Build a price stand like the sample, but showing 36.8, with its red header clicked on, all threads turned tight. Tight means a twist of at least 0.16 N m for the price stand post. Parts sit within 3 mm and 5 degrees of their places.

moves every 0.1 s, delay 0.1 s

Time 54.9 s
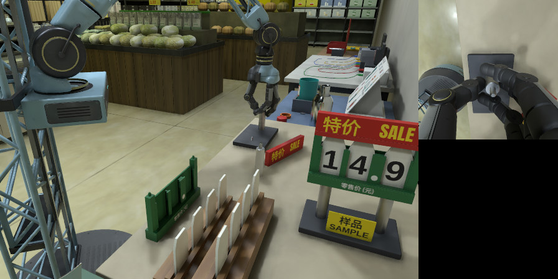C524 R549594532501600500588499453022t500484674i530495672m500529680r470491671e467444517

R500495500t500500499i500502500m500501499r500502500
R500489499t500497499i500505500m500504499r500505500
R500484499500499500500t500490501i500517504m500506499r500517504
R499479498500496500500t500483501i500521505m500507499r500520505
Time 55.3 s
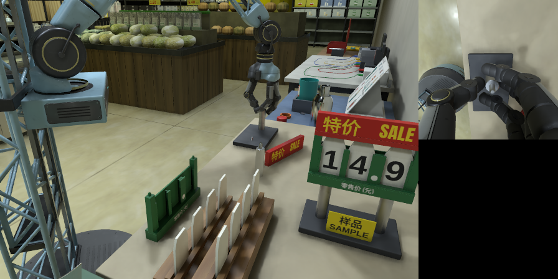C524 R549592532501600500588499453025t500482674i530497671m500530679r470493671e466443517

R499476495500490500500t500484502i500523505m500508499r500524505
R498476485500476501500i500521503r500522503
R497478475500462501500t500495501m500502500r500519502
R496483467500456500500t500499500i500508501m500499500
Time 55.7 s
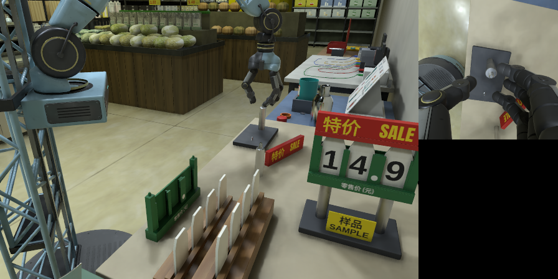C524 R549582528500600500597500475051t500466676i530526677m500540678r470523677e462437512

R495488467501456500500t500501500m500498500
R495491467500456501500i500502500m500497500
R495493467500456501500m500497500
R495495467500456500500i500501500m500497500
